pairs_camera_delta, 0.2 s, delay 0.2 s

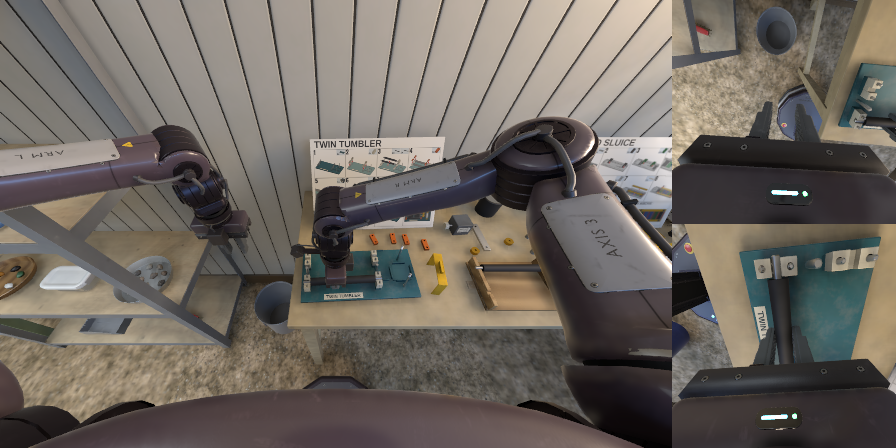R -2 156 623, 0 64 77, -5 -77 64, 21. L -258 63 583, 0 64 77, 100 -3 3, 30. Base. Head 0 50. Camera 625, 0 -64 -77

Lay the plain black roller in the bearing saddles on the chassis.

R: position x=+0 y=+0 z=+1 rotation rx=+0.0 ry=+0.1 rz=+0.0 grip=+17 | L: position x=+0 y=+0 z=+0 | base forward=+0 left=+0 turn_left=+0.0 | head pan=+0.1 tilt=+0.0
